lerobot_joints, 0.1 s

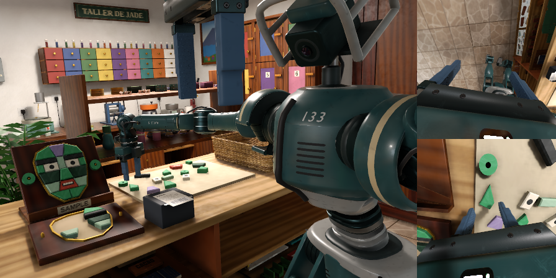R joints 60 79 -55 52 -98 92 24, 375 -691 72, -1 0 -100, -80 -61 1, 53. L joints -28 141 58 82 134 -109 37, 408 252 423, 0 0 -100, 0 -100 0, 110. Torso joints 377. Base. Camera 528 572 438, -35 -92 -19, -93 36 -5
{"right_j1.pos": 60.3, "right_j2.pos": 78.9, "right_j3.pos": -54.5, "right_j4.pos": 52.3, "right_j5.pos": -98.4, "right_j6.pos": 91.8, "right_j7.pos": 24.2, "right_grip.pos": 48, "left_j1.pos": -27.6, "left_j2.pos": 141.4, "left_j3.pos": 58.2, "left_j4.pos": 81.8, "left_j5.pos": 133.7, "left_j6.pos": -108.8, "left_j7.pos": 37.0, "left_grip.pos": 100, "t1.pos": 377.0, "forward.pos": 0.0, "left.pos": 0.0, "turn_left.pos": 0.0}

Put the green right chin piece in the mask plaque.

{"right_j1.pos": 57.9, "right_j2.pos": 78.6, "right_j3.pos": -55.1, "right_j4.pos": 51.8, "right_j5.pos": -97.0, "right_j6.pos": 89.0, "right_j7.pos": 22.4, "right_grip.pos": 48, "left_j1.pos": -27.5, "left_j2.pos": 141.4, "left_j3.pos": 58.2, "left_j4.pos": 81.9, "left_j5.pos": 133.7, "left_j6.pos": -108.8, "left_j7.pos": 37.1, "left_grip.pos": 100, "t1.pos": 377.0, "forward.pos": 0.0, "left.pos": 0.1, "turn_left.pos": 0.0}
